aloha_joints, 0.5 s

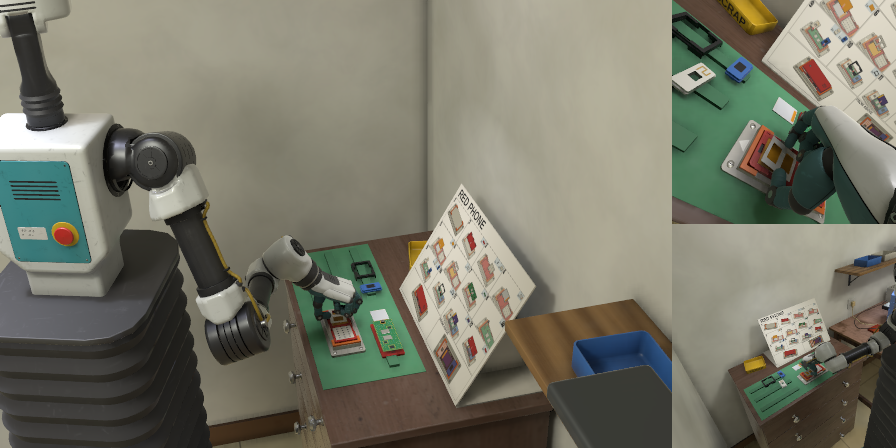R joints -23 22 105 -18 -75 84, 272 -431 25, 0 -1 -100, 33 -94 1, 17, tips 18 24 107, 17 68 108, 6 44 67, -10 41 60, -21 41 54. Torso joints 460. Base. Camera -1275 -688 1196, 85 14 -51, 13 -99 -5
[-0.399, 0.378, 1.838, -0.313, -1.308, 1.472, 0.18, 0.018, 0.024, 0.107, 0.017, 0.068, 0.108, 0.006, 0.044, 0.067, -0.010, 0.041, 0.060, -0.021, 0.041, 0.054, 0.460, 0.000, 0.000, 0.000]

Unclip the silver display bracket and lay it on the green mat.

[-0.414, 0.391, 1.818, -0.304, -1.248, 1.452, 0.02, 0.018, 0.027, 0.105, 0.018, 0.063, 0.106, 0.006, 0.044, 0.068, -0.010, 0.041, 0.061, -0.021, 0.040, 0.055, 0.460, 0.000, 0.000, 0.000]
